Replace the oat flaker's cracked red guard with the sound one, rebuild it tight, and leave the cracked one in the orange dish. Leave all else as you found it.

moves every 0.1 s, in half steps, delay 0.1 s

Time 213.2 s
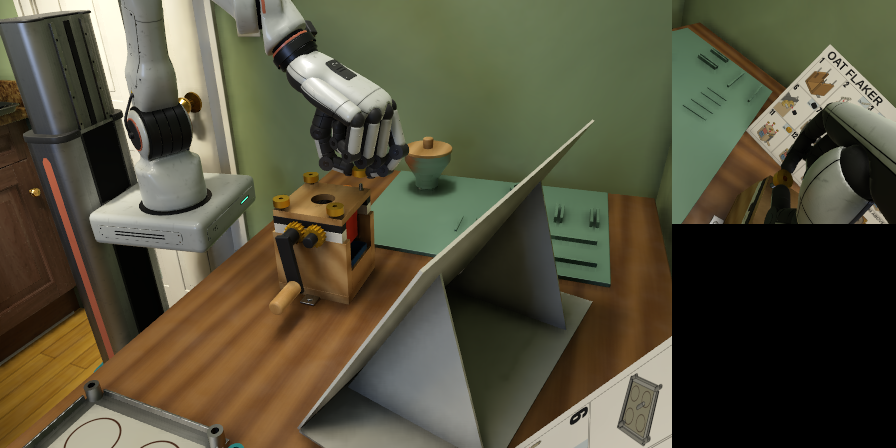C527 R505574431499600500591501459008t525545654i525585657m509564589r485561579l469560572e408491518

R500508502
R500504502
R498504500
R498502500
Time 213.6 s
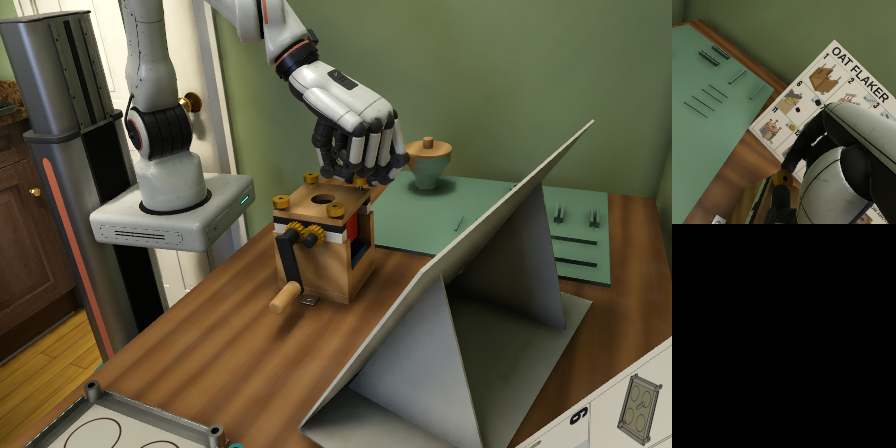C527 R505577431499600500591501459008t525545654i525585657m509564589r485561579l469560572e409491518

hold
hold
R498502500
R498504500
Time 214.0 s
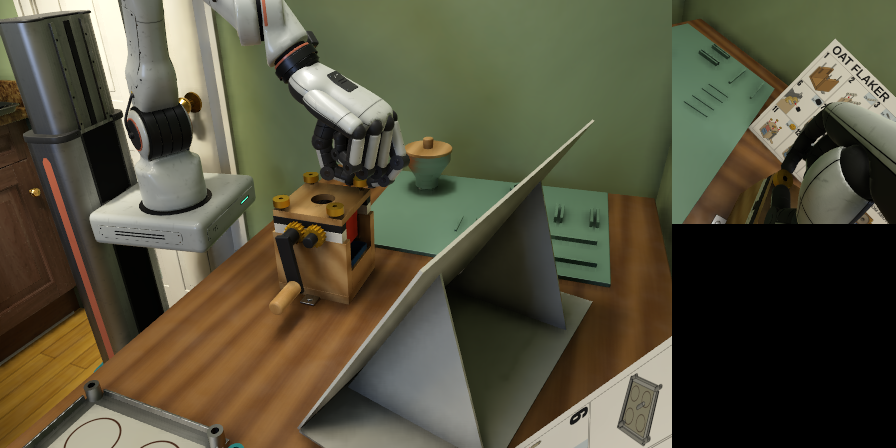C527 R505577431499600500591501459008t525545654i525585657m509564589r485561579l469560572e409491517

R498504502
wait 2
R500498500t501504499i501495498
Rt500501499i500498499
Rt500499500i500501500
Ri500502500
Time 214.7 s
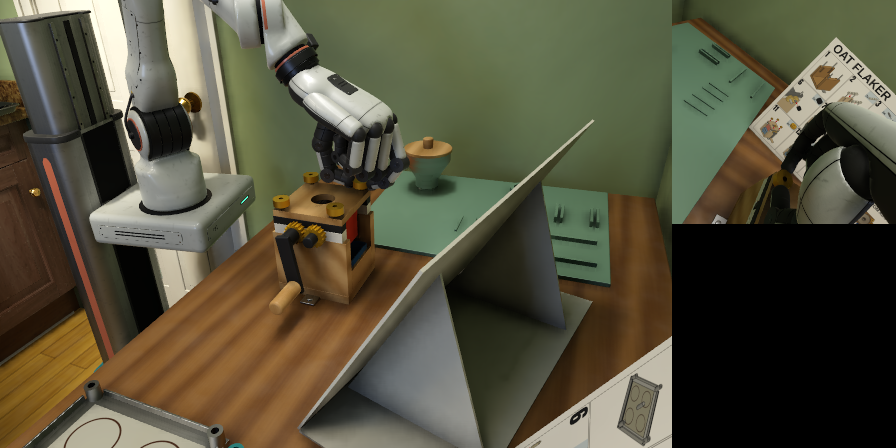C527 R505578431499600500591501459010t525543655i525585657m509564589r485561579l469560572e409491517

Rt500499500i500502500
Rt500498500i500503500
Rt500494500i499507500m500499503r500499502l500499502
Rt499492500i499508500m500499508r500500505l500500504
Rt499496500m500497511r500497508l500498505
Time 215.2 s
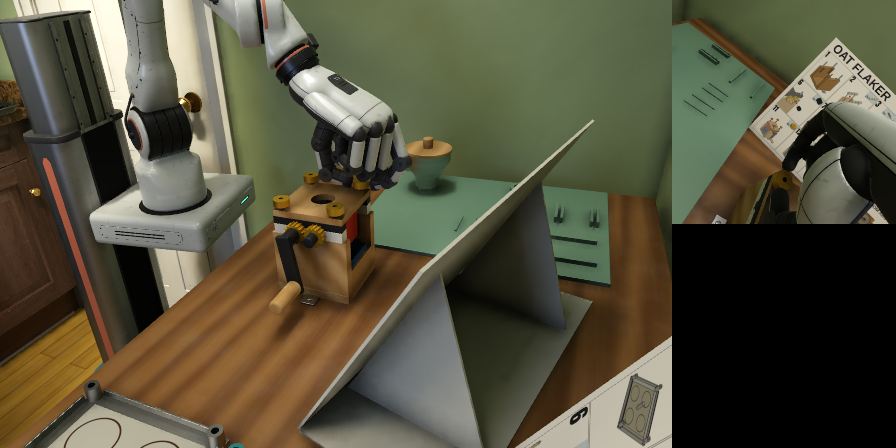C527 R505578431499600500591501459016t524539655i525591657m509563591r485561581l468560573e409491517

Rm500498510r500499504l502497508
R498496502t500502500i500501500m500500508r501496506l502496505
R498484502m500501505r500498507l501499503
R496468501m500501503l500500503
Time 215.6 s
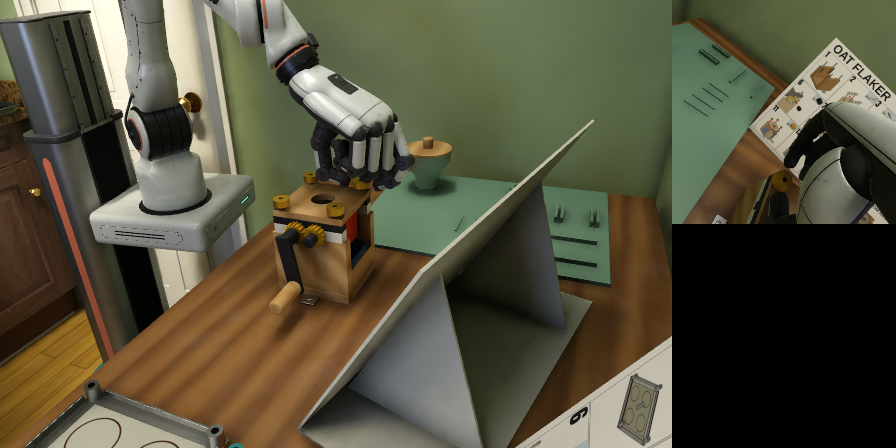C527 R505578431499600500591501459020t524537655i524595657m509561603r486557589l470556581e409491517

R490460499r500500503l500500503
R482460499m500500501r500501501
R471464496
R465468495502500500500
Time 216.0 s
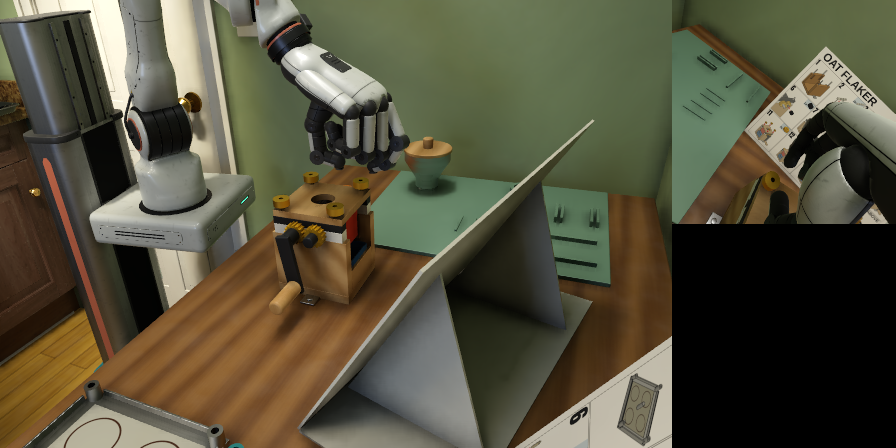C527 R503570431499600500591500459019t524538655i524595657m509562605r486557593l469556584e407490519

R467476497
R475484497
R488492500
R496496501
